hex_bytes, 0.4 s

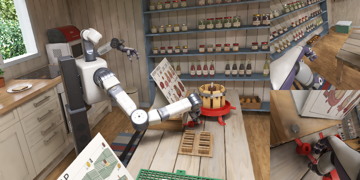R 313 713 1307, 37 93 7, -19 0 98, 35, tips 15 22 124, 24 72 125, 6 71 125, -10 40 65, -21 39 58. L -52 442 2046, 34 91 -25, -77 12 -62, 58, tips 14 -10 125, 24 -84 125, 6 -83 125, -10 -40 66, -21 -39 60. Base. Camera 744, -4 34 94, 99 11 0

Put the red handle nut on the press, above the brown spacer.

83A8226238409B08A96FF80277E80080486E80380188180080080080080080080080080080080080080062E800800800800800800800800800800800800800800800800800800
